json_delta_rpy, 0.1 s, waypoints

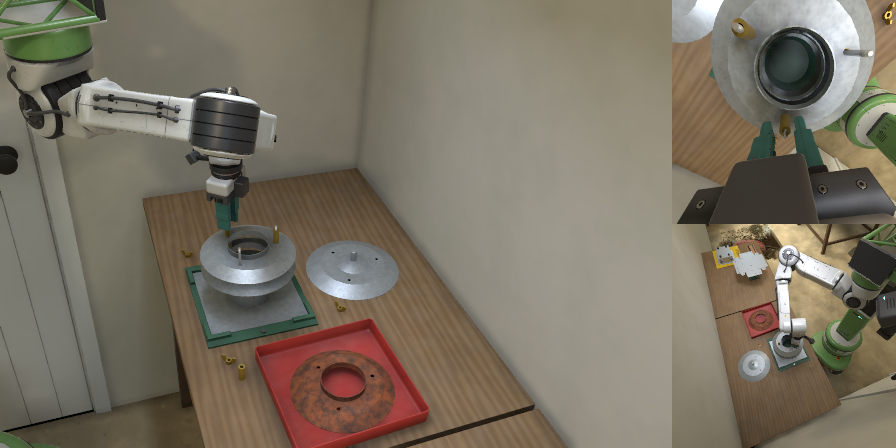R 613 -89 182, 0 0 -100, -85 -53 0, 27. Base. Camera 5 -1141 1044, 54 61 -58, 78 -63 6

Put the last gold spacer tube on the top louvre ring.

{"arm": {"position": {"x": -0.3, "y": 0.0, "z": 18.2}}, "base": {"forward": -0.6, "left": 0.2, "turn_left": 0.0}}
